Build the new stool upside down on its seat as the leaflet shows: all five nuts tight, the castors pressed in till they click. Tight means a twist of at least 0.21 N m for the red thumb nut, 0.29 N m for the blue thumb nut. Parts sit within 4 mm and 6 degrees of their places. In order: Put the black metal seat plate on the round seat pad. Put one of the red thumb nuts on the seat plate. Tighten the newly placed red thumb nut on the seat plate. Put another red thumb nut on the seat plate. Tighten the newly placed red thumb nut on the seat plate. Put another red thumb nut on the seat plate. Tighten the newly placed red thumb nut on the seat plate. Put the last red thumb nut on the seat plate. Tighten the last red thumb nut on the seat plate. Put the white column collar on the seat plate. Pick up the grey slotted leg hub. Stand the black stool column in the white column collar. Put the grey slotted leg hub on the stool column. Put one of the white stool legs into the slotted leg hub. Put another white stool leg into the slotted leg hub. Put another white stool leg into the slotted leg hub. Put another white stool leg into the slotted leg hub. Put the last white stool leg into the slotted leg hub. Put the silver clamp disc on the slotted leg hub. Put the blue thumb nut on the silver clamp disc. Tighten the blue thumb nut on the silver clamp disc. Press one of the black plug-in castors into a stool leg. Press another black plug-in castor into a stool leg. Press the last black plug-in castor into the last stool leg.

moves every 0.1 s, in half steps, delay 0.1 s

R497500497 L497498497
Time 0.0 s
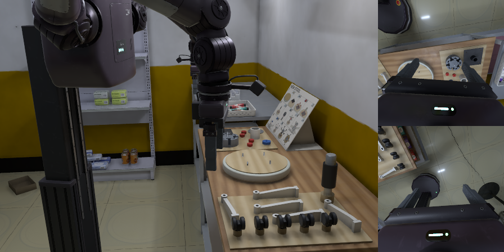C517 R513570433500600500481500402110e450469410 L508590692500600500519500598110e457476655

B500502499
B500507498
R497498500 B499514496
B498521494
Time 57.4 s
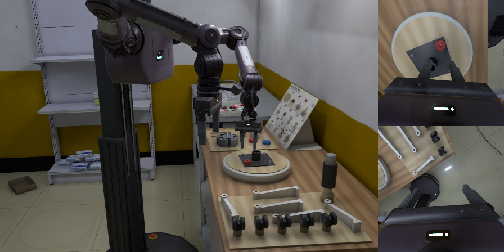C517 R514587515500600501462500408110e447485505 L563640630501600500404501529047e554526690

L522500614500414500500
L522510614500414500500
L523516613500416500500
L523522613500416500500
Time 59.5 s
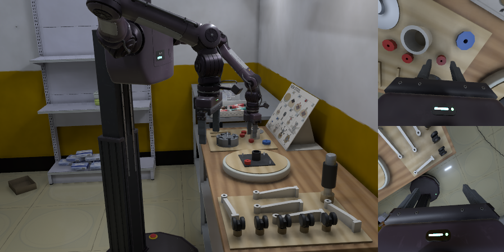C517 R514587515500600500462500408110e447486505 L580657714500600501535501406047e532531729

hold
hold
L494518497499486499500
L494536497499472499500
L496538499500480500500
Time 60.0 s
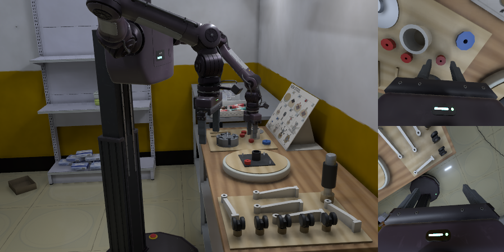C517 R514587515500600500462500408110e447486505 L580659714500600500539500408047e532532729

L499530499
L499516499
L497504500
hold
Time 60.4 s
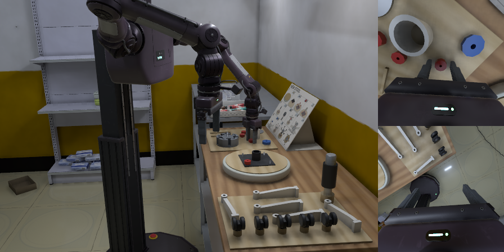C517 R514587515500600500462500408110e447486505 L580666714500600500547500412047e534537725

L497498500500500500460
L497498500500500500460
L497498500500500500460
L499498501500500500460
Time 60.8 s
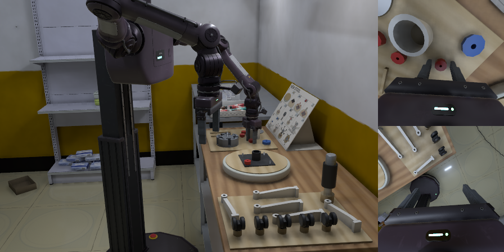C517 R514587515500600500462500408110e447486505 L579666714500600500547500412043e534537725

L499496499500500500472
L499496499
hold
hold
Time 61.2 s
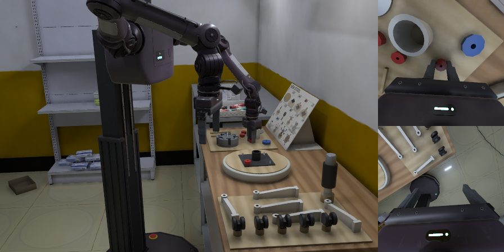C517 R514587515500600500462500408110e447486505 L580666714500600500547500412027e534537725

hold
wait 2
L497476500
L499450499500498500500
L501436490500492500500
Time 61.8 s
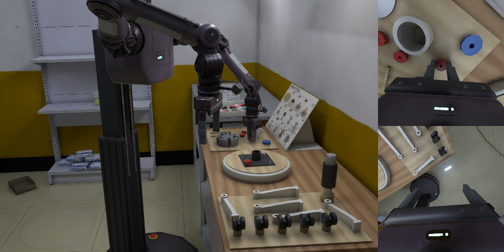C517 R514587515500600500462500408110e447486505 L580662714500600500547500412027e533536726

L506436477500482500500
L517442446500458500500
L528452415500432500500e525496474
L532466394500416500500
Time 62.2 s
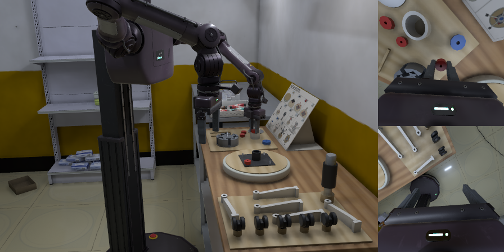C517 R514587515500600500462500408110e447486505 L583649705500600500567500426027e531530730

L532476385500410500500
L525484387501408501500
L521488385500406500500
L514494384500404500500
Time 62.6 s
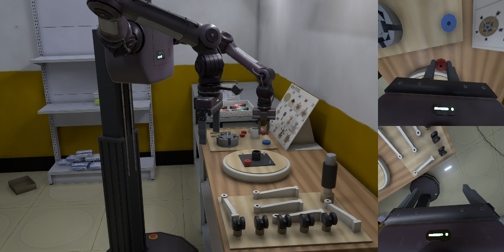C517 R514587515500600500462500408110e447485505 L590644680500600500599500485027e539533720

L508498384500404500500e534534421
L505500381500404500500e529530416
L501502380500406500500e524534411
L494504381500406500500e515534411
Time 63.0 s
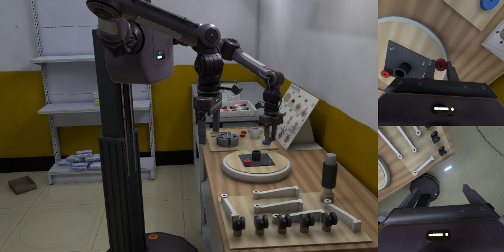C517 R514587515500600500462500408110e447485505 L592644654500600500583500555027e546540704

L488506384499406499500
L486506393499412499500
L483506404500422500500
L486506427500440500500
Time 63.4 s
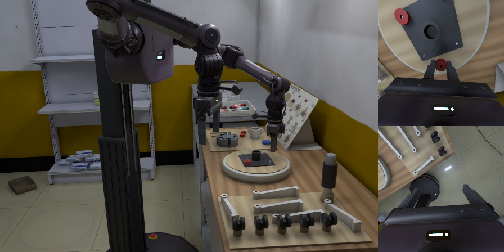C517 R514587515500600500462500408110e447485505 L590646629500600500530500596027e548548686

L489504452499460499500
L493500479499480499500
hold
L499498501
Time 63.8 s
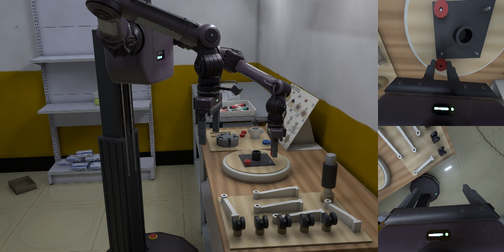C517 R514587515500600500462500408110e447485505 L589647620500600500504500600027e547551676

L499498501500500500500
hold
L497500503
L487506504
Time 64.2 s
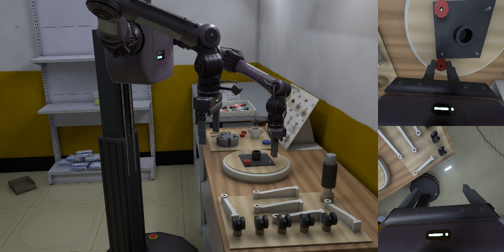C517 R514587515500600500462500408110e447485505 L589647620500600500504500600027e547551676

L476514507
L480518506
L489516506
L494510503
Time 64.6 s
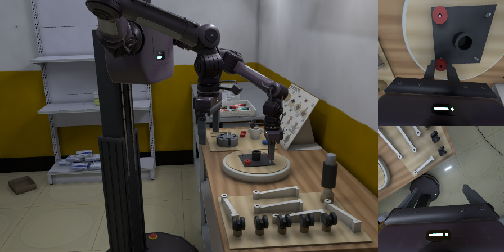C517 R514587515500600500462500408110e447485505 L585650620500600500504500600027e546553677

hold
hold
hold
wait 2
L499498504
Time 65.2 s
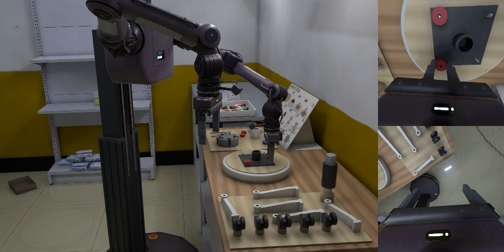C517 R514587515500600500462500408110e447485505 L585651620500600500504500600027e546554677

hold
hold
L497498503
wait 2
L499502501
L499506501
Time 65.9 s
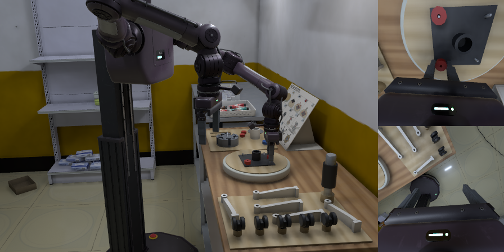C517 R514587515500600500462500408110e447485505 L585651621500600500504500600027e546554678

L497508500
L499508501
L497510503
L497508503
